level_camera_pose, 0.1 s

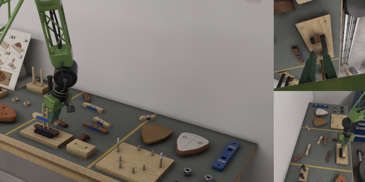R -303 801 1457, -27 95 15, -50 -1 -86, 17. Base. Camera 883, 2 41 91, 100 -4 0
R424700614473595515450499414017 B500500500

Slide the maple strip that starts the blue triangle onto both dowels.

R424708614473595515449500414000
